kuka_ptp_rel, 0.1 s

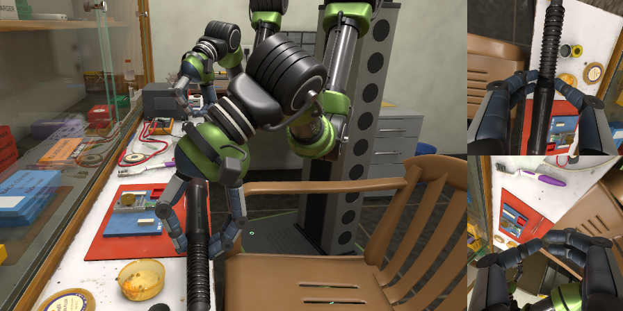R joints -47 18 119 -11 -76 -154, 472 192 140, 21 38 -90, -88 -33 -35, 7, tips 0 -13 129, 12 11 131, -12 11 131. L joints 44 29 97 34 -84 132, 571 598 90, 23 14 -96, 96 -19 20, 20, tips 0 19 145, 12 -17 145, -12 -19 145. Torso joints 443. Base. Camera 653 930 348, -33 -86 -38, -94 35 2

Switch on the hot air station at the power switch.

R: PTP_REL {A1 0.80, A2 -0.39, A3 0.56, A4 -0.15, A5 -0.17, A6 0.06}
L: PTP_REL {A1 -1.36, A2 0.38, A3 -0.73, A4 -0.15, A5 0.41, A6 0.12}
L: GRIP(5.6)
SET_base({forward 0.1, left 0.1, turn_left 0.95})
